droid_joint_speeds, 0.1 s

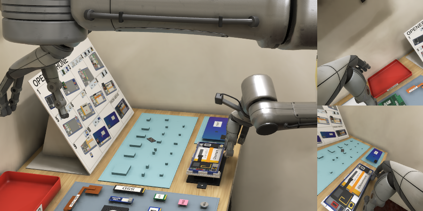R joints -28 22 -19 126 -21 -87 111, 321 -383 59, 27 15 -95, 10 -99 -13, 32, tips 14 18 125, 16 85 126, 6 47 80, -11 43 71. L joints 89 32 -83 85 -123 70 -101, 673 -25 310, 0 0 -100, -100 0 0, 104, tips 9 10 133, 25 -112 135, 6 -113 135, -11 -113 131. Torso joints 883. Base. Camera 195 876 736, 22 -89 -39, -97 -23 -2

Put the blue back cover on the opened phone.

[0.02, 1.23, 0.64, -0.12, 2.22, 0.76, -1.26, 0.57, -0.007, -0.030, 0.016, -0.003, 0.009, 0.009, 0.000, 0.000, 0.000, 0.000, 0.000, 0.000, -0.01, 0.01, 0.00, 0.00, 0.00, -0.01, -0.01, 0.00, 0.000, 0.000, 0.000, 0.000, 0.000, 0.000, 0.000, 0.000, 0.000, 0.000, 0.000, 0.000, 0.001, 0.000, 0.000, 0.00]
